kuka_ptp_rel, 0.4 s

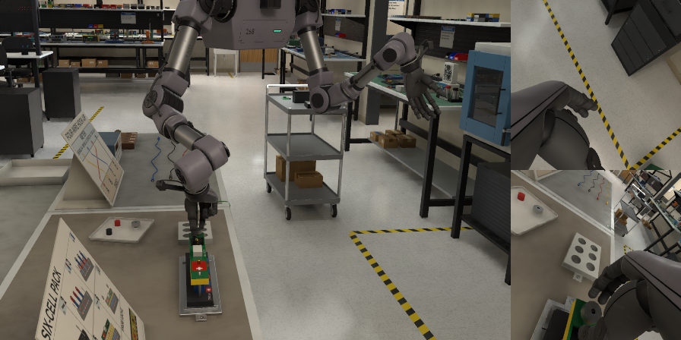R joints 5 32 74 57 -109 -137, 297 -451 107, 0 1 -100, -66 75 0, 36, tips 15 21 124, 23 72 126, 5 73 125, -11 40 66, -27 37 59. L joints 17 0 114 -20 -106 141, 526 348 388, 81 -4 -58, 45 -61 66, 96, tips 15 12 123, 26 -105 124, 5 -106 125, -16 -106 122, -40 -102 103. Torso joints 766. Base. Camera 1371 -1272 672, -69 67 -29, 69 72 2

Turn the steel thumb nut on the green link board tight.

R: PTP_REL {A1 -0.58, A2 0.56, A3 0.47, A4 1.40, A5 1.18, A6 1.94}
R: GRIP(20.7)
R: SET_thumb({thumb_x 0.0, thumb_y 9.5, thumb_z 0.0})
R: SET_index({index_x -1.1, index_y -9.5, index_z 0.0})
R: SET_middle({middle_x 0.0, middle_y -8.1, middle_z 0.3})
